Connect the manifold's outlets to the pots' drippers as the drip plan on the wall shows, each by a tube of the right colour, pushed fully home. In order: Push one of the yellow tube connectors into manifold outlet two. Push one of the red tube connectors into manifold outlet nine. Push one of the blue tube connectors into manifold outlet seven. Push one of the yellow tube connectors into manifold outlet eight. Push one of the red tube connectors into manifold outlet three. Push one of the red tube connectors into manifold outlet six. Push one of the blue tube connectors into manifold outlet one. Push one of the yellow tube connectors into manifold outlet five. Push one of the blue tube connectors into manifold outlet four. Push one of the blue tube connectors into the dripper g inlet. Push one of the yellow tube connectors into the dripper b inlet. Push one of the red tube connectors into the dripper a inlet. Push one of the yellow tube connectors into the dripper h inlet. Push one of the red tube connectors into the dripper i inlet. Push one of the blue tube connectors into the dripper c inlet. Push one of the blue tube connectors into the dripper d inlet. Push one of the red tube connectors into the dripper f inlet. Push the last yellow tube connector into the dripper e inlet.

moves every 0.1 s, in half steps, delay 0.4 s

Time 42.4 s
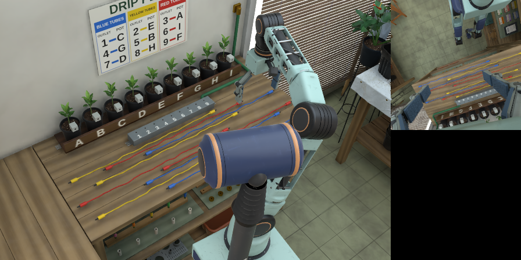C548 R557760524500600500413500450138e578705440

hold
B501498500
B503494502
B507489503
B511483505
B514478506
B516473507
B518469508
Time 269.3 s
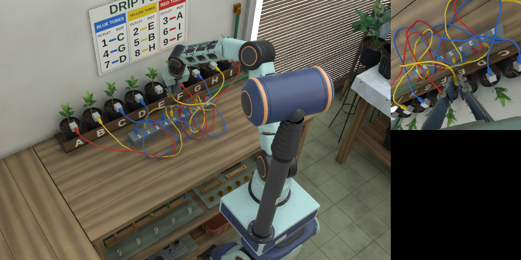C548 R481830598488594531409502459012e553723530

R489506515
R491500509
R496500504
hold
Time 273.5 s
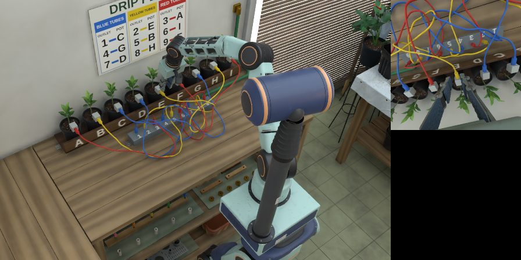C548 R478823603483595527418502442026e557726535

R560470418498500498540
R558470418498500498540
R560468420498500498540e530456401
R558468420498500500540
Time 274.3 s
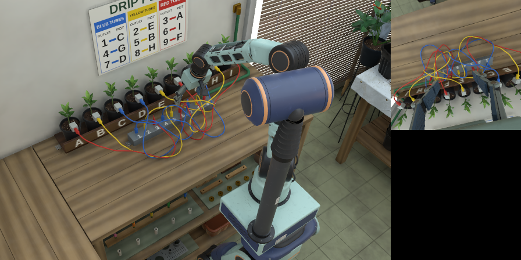C548 R503808568482594528418502442109e572701495

hold
hold
hold
R500498500
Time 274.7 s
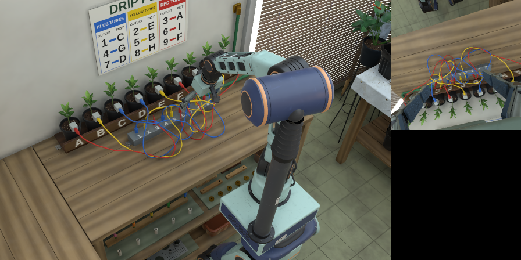C548 R510805558482594528418502442138e567699476

hold
hold
hold
hold
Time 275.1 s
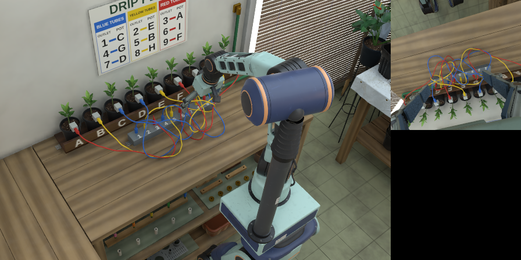C548 R510805558483595527418502442138e566698474

hold
hold
hold
hold
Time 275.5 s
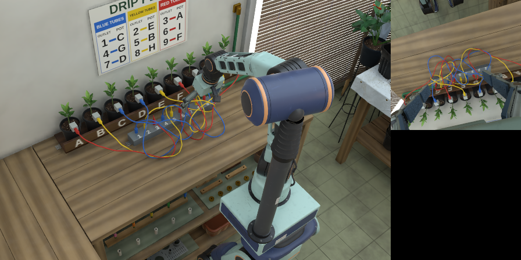C548 R510805558483595527418502442138e566698474

hold
hold
hold
hold
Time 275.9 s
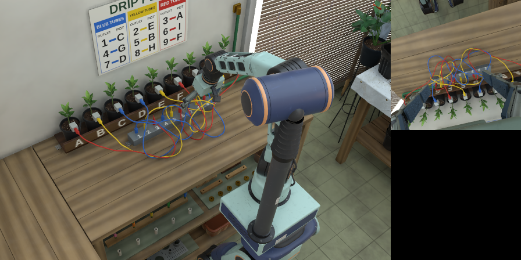C548 R510805558483595527418502442138e566698474

done
